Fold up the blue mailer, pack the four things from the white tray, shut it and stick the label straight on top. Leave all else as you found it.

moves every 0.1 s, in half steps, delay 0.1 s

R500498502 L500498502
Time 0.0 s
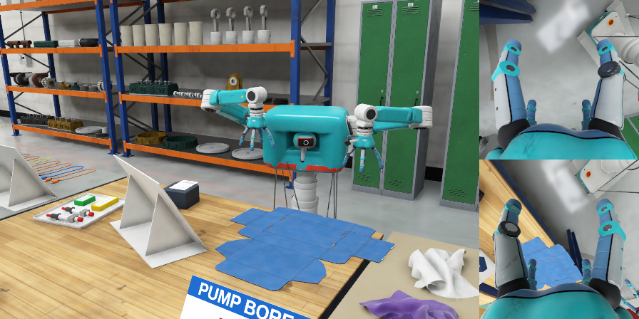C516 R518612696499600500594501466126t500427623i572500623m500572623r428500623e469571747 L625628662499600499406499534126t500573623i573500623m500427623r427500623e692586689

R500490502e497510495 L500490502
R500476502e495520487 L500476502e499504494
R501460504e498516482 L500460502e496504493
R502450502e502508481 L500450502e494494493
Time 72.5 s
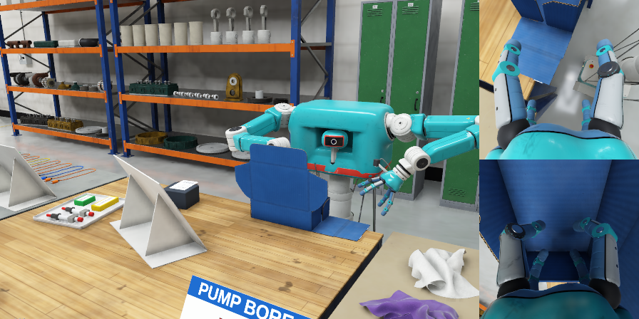C516 R535655634500600501402500481058t500464624i536500623m500536623r464500623e498605696 L621647612431572510465455582126t500573623i573500623m500427623r428500623e723583616

R500542502 L552584506507492515500
R502534502 L527610503507492515500
R502530500 L504606499505494515500
R500528500 L489588494505494513500
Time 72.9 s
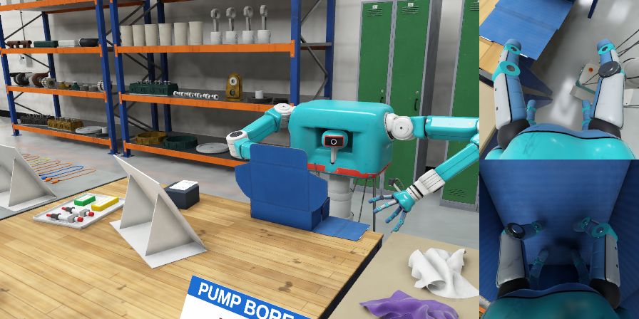C516 R536665634500600500402500481058t500464624i536500623m500536623r464500623e499611697 L630667613423563509466447577126t500573623i573500623m500427623r428500623e729587621

R500520502 L484568493504496509500
L486552493503498505500
L493528493503498504500
Rr501500501 L498508498
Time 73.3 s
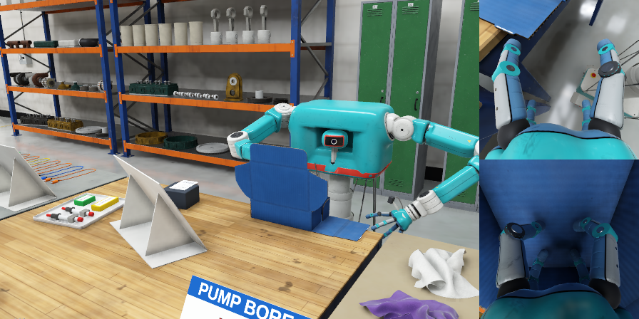C516 R535666634500600500402500482058t500464623i536500623m500535622r464500622e500612697 L627681611419557509467442575126t500573623i573500623m500427623r428500623e729608623

hold
Rr501500502
Rm500501502
hold
Ri500500501 L497498496
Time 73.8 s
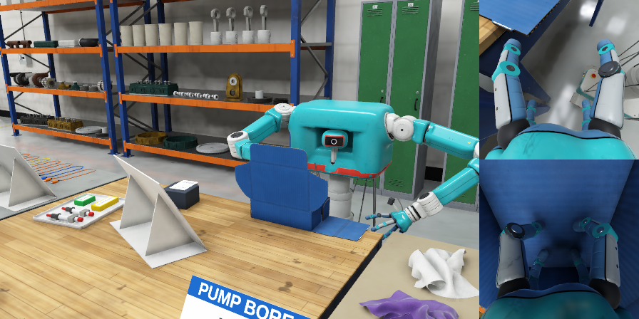C516 R535666634499600500402499482058t500464623i536500623m500535623r464500623e500612696 L627681611418557509467442574126t500573623i573500623m500427623r428500623e729610624

hold
R499520504500498498500 L497498496
hold
R498520502m500502501
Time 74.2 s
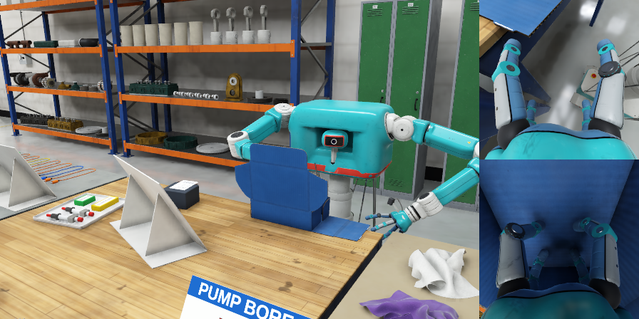C516 R536666634499600500402499481058t500464623i536500623m500535623r464500623e500612696 L627681611418557509467442574126t500573623i573500623m500427623r428500623e729610623

hold
L486498509500506500500
L458496525500518500500
L450484527500526500500
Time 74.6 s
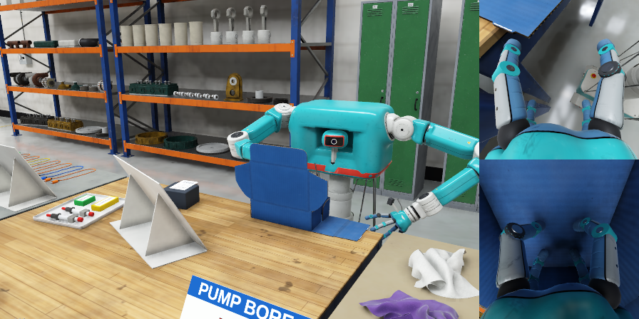C516 R536666634499600500402499481058t500464623i536500623m500535623r464500623e500612696 L626681612418557510469442575126t500573623i573500623m500427623r428500623e728611623

Ri499500500 L466466515500526500500
L481448506500524498500
L486432501499522496500
L482424500493520495500
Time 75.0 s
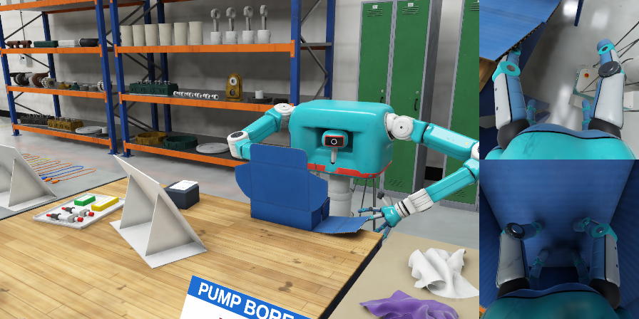C516 R536666634499600500402499481058t500464623i536500623m500535623r464500623e500612696 L618674616422557525483442580126t500573623i573500623m500427623r428500623e723610617

L471424500485518495500
Rm500503501 L460434502479512498500
L449444510476504503500
L444460516475498507500
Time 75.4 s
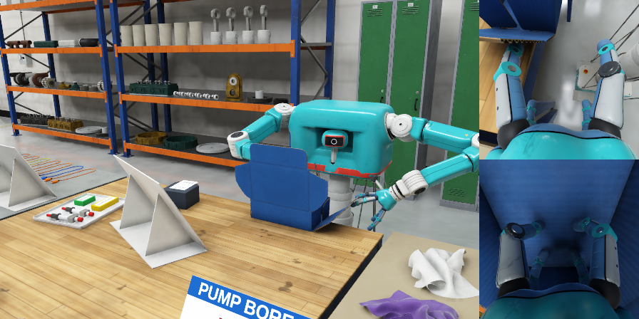C516 R535666634499600500402499481058t500464623i536500623m500535623r464500623e500612696 L613659617427563528492451587126t500573623i570500624m500427623r428500623e719600611

L446478515475494509500i503500498
Rt500500499r501500502 L450490514476490511500i504500498
L449496508476488511500e475576499
L438502498470484512500
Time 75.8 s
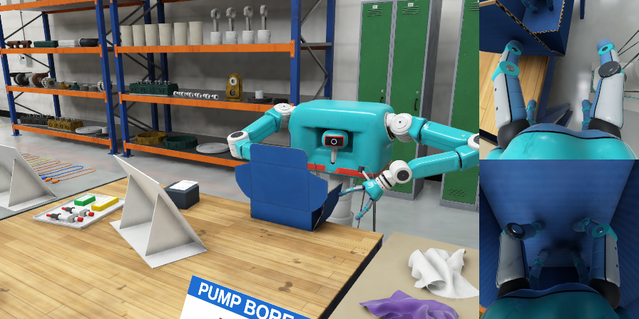C516 R535666634499600500402499481058t500464623i536500623m500535623r464500623e500612696 L600653621422561512490470595126t500573623i572500623m500427623r428500623e711607607

L436504487471482510500
L447500478482486504500
L460498474493492497500i501500500
L470494475498496490500
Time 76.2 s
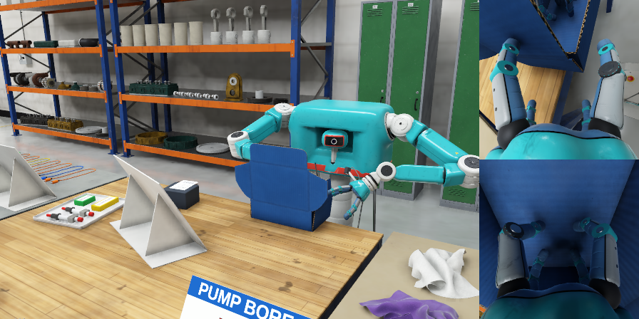C516 R535666634499600500402499481058t500464623i536500623m500535623r464500623e500612696 L589654618419558494482484597126t500573623i574500622m500427623r428500623e704622608

L476490484501500485500i500500501
L477486497503506483500t500499500i499500501
Rm500504501 L473488506503510485500t500498501i498500501
L465496509504516489500t500497501
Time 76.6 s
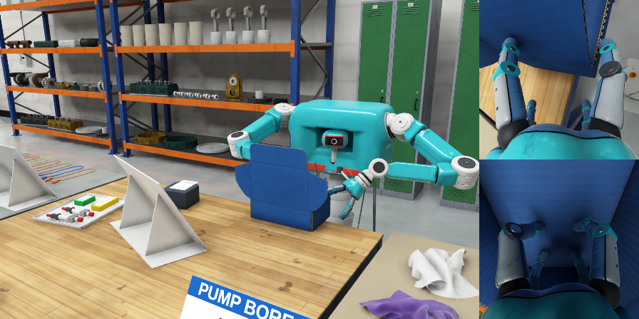C516 R535666634499600500402499481058t500464623i536500623m500536623r464500623e500612696 L584652615424565495481485597126t500575622i575500623m500427623r428500623e695620603

Rr500500501 L461506510505522495500i499500500
L465516509508522498500t500497502i499500500
L469524510510520498500t500496502
L475530507512518500500
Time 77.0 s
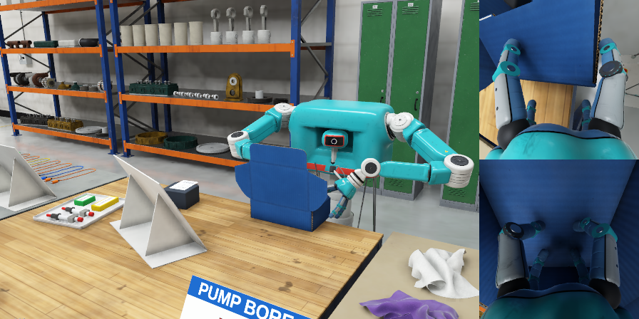C516 R535666634499600500402499481058t500464623i536500623m500536623r464500623e500612696 L577653617427568507494482598126t500575622i573500623m500427623r428500623e687618600

L483526506512516500500t500496501i496500501m500504501r504500501
L493516504508508498500t500492503i488500505m500512504r511500504
L497508505504502497500i487500504
L499506504503500495500t500493502r508500502
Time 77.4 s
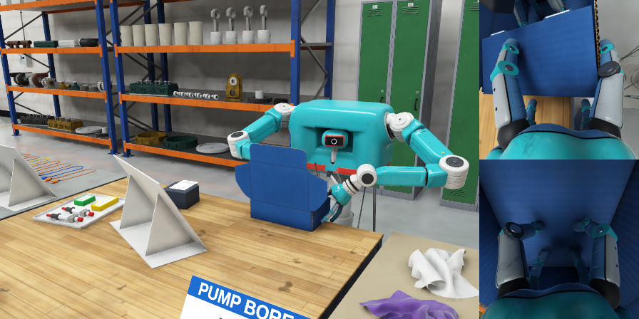C516 R535666634499600500402499481058t500464623i536500623m500536623r464500623e500612696 L574657619428566520504475597126t500572623i573500623m500431624r431500624e684618599

L501504504503498493500i491500502
Rt500500501 L501502506500498490500i495500502r502500500
L501500506497496486500t500496501i495500501m500503500r502500500
L501498506497496484500i494500501m500504500r503500500
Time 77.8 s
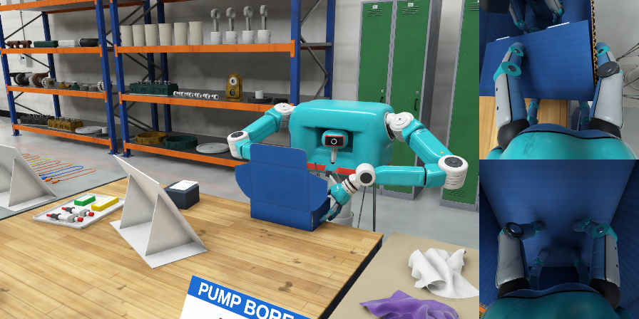C516 R535666634499600500402499481058t500464623i536500623m500536623r464500623e500612696 L574658620430569521503474596116t500567625i568500625m500438626r439500626e683618599

L503498505497496486500t500497500i493500501r504500500
Rm500504502 L503500505498496488500t500497500i493500501m500502499r504500500
L503502504498498490500t500496499i491500501m500502499
Rr499500502 Lt500496500i491500501m500502499r502500499
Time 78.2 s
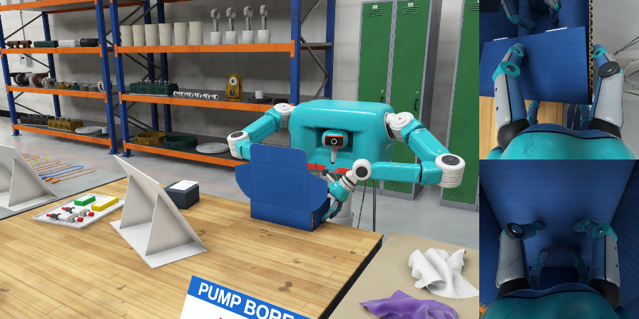C516 R535666634499600500402499481058t500464623i536500623m500536623r464500623e500612696 L575658622437576517497476597108t500564625i566500625m500442626r442500626e679616597

L500500500500500498500t500496500i491500501m500503500r503500500
Lt500496500i491500500m500503499r503500499
Lt500495499m500504499r504500499
Lt500495500i493500500m500504499r504500499
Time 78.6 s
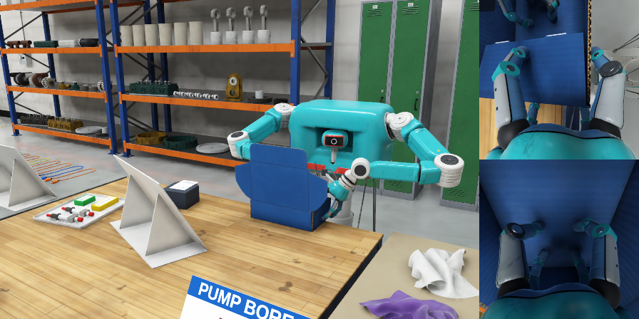C516 R535666634499600500402499481058t500464623i536500623m500536623r464500623e500612696 L575658622438577516496477597102t500560625i561500625m500445625r445500626e679616597

Rm500504501 Lt500494500i493500500m500505499r505500499
Lt500493500i492500500m500505499r505500499
hold
L498498498500500498500m500504500r504500500
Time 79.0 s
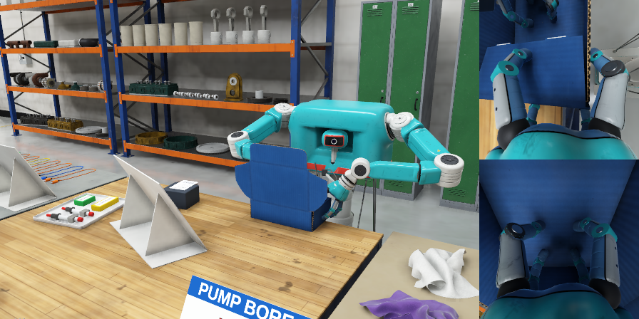C516 R535666634499600500402499481058t500464623i536500623m500536623r464500623e500612696 L575658622438577516496477597097t500559624i557500624m500448624r447500624e679616597

L500498500499498494500i495500500
L500500502498496490500
L501500504497496486500m499503500
L503500505497498484500m499502500
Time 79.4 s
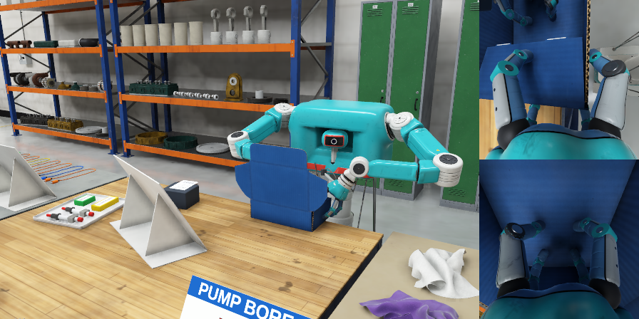C516 R535666634499600500402499481058t500464623i536500623m500536623r464500623e500612696 L575658622441580514494478597095t500557623i556500624m500449624r449500624e677615597

L503500505497498484500t500491500i489501500m500507500r507501500
L501500506494496483500t500492500i488501500r507500499
Rm500505501 L503502504496496482500t500493500i487501500m500506499r506500499
L503504504501498484500t500494500i488501500m500505499r505500499
